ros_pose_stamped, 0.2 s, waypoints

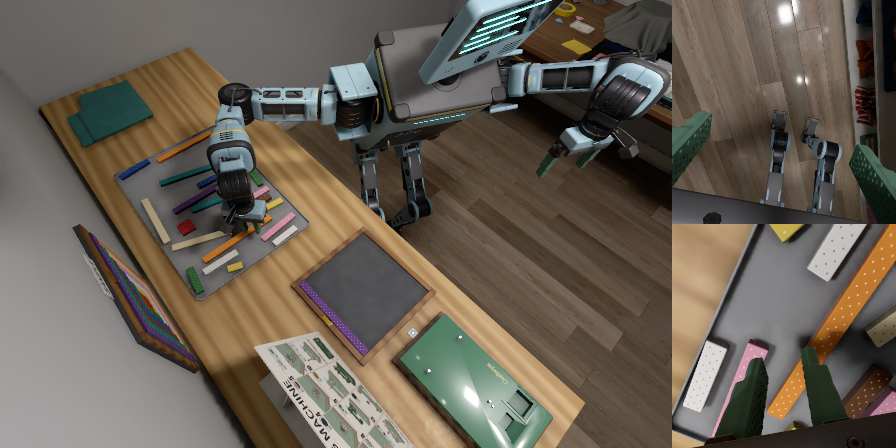R 304 -617 65, 1 2 -100, -39 -92 -2, 28. L 478 182 295, 0 0 -100, 0 -100 0, 110. Base. Camera 882 -550 948, -51 17 -85, 28 96 3
right_pose: {position: {x: 0.3041, y: -0.6172, z: 0.0654}, orientation: {x: -0.980, y: 0.198, z: -0.002, w: 0.009}}
right_gripper: {position: 0.0277}
left_pose: {position: {x: 0.4782, y: 0.1823, z: 0.2951}, orientation: {x: 1.000, y: 0.000, z: 0.000, w: 0.000}}
left_gripper: {position: 0.1100}
base: {forward: 0.0000, left: 0.0000, turn_left: 0.000}

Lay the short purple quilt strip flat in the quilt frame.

right_pose: {position: {x: 0.2545, y: -0.6444, z: 0.0654}, orientation: {x: -0.964, y: 0.266, z: -0.002, w: 0.004}}
left_pose: {position: {x: 0.4784, y: 0.1824, z: 0.2950}, orientation: {x: 1.000, y: 0.000, z: 0.000, w: 0.000}}
base: {forward: -0.0004, left: -0.0006, turn_left: -0.001}
